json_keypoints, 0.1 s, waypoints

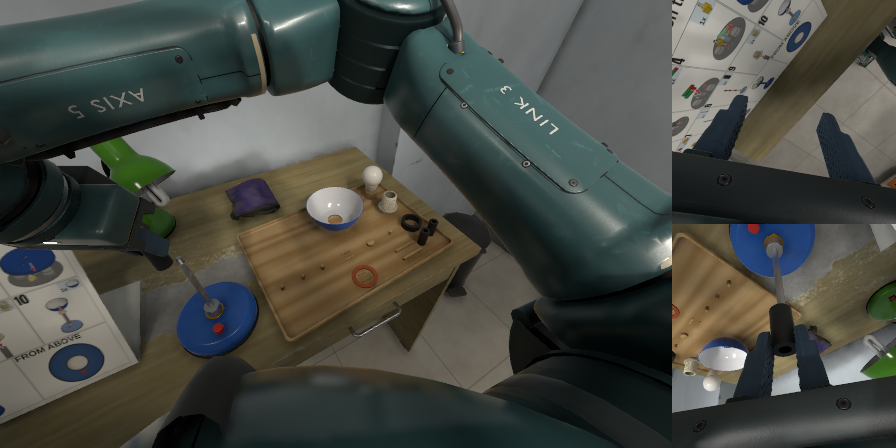R 382 111 258, 40 -16 -90, 38 92 0, 20. L 381 361 300, 1 0 -100, -86 -52 -1, 64. Base. Head -22 45. Camera 105 -30 502, 66 -26 -71, -37 -93 0
{"right": {"points": [334.2, 130.5, 366.5, 374.6, 92.4, 258.3, 389.8, 129.1, 258.3]}, "left": {"points": [379.2, 360.5, 420.4, 344.8, 338.8, 300.0, 416.5, 382.3, 300.9]}, "base": [0.0, 0.0, 0.000], "head": [-0.380, 0.784]}

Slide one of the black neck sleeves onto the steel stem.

{"right": {"points": [353.9, 121.4, 353.1, 398.0, 92.2, 244.9, 405.8, 111.1, 244.9]}, "left": {"points": [379.3, 360.2, 419.7, 344.9, 338.6, 299.3, 416.5, 382.1, 300.2]}, "base": [-0.2, 0.1, 0.000], "head": [-0.375, 0.784]}
